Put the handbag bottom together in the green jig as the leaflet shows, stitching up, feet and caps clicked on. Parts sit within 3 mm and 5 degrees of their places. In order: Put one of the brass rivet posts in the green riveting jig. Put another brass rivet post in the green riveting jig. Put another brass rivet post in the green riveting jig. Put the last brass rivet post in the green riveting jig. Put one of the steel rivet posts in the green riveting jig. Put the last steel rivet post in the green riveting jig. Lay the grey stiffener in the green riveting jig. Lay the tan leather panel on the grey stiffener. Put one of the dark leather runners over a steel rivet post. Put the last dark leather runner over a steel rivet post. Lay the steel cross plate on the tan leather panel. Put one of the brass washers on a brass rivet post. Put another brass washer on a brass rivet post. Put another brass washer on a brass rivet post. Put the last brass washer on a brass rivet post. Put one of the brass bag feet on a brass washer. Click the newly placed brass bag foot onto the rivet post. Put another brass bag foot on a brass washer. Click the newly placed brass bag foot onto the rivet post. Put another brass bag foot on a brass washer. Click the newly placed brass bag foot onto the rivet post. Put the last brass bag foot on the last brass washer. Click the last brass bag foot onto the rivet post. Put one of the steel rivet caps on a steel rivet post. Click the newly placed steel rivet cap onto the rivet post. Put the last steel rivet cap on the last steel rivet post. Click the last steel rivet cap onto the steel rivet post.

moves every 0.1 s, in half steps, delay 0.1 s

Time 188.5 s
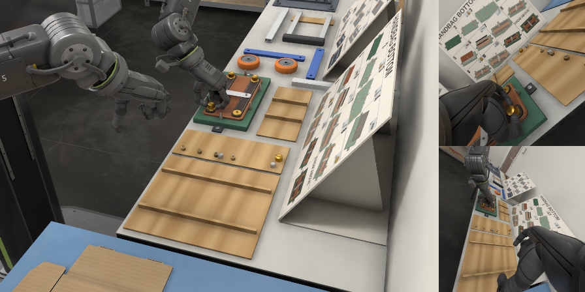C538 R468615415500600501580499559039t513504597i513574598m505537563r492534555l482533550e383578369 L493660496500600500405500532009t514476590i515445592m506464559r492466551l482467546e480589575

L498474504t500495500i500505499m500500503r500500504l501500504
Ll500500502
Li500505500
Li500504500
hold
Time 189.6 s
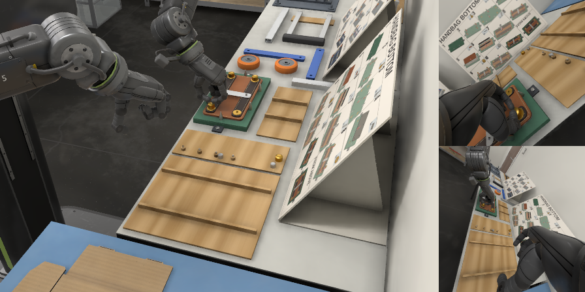C538 R468615415500600501580499559039t513504597i513574598m505537563r492534555l482533550e383578369 L493657496500600500405500532000t515468589i516456590m506464561r492466555l482467549e479587576

L499506502t499500502i499497502m500500501r500500501l500500501
L499510502t499500501
L498514499
L497516501
L499518502i500498501
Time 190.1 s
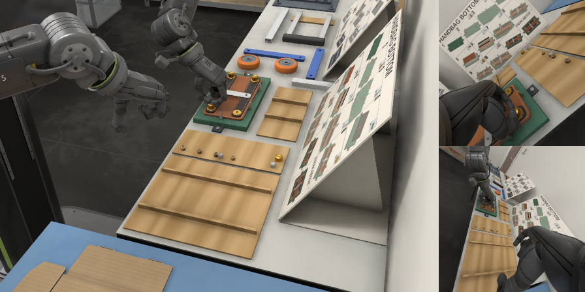C538 R468614415500600501580499559039t513504597i513574598m505537563r492534555l482533550e383577369 L493658496500600500405500532000t515467589i516455590m506464562r492466556l482467550e479588575

L499518502t500502502i499497502
Li499498502
L499516502t500499501i500501501m500500499r500500499l501500499
Lt501495499i501504499m500500497r500500497l501500498
Lt501492497i501508497
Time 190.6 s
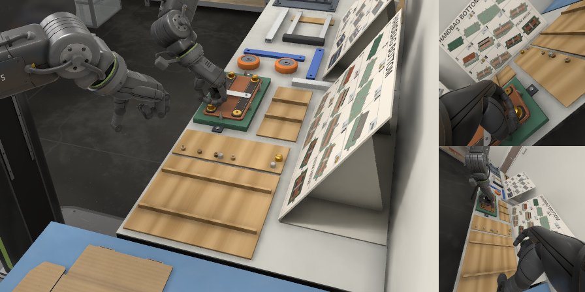C538 R468614415500600501580499559039t513504597i513574598m505537563r492534555l482533550e383577369 L493658496500600499405501532000t514467588i516455589m506464562r492466555l482467550e479589575

Lt501491497i501508497m500500497l501500498
Lt502492498m500500497r500500498l501500498
L498512504t502493498r500500498
L498500504i499504499m500500497r500500498l500500498
L500488500t501494499i498503500r500500498l500500498
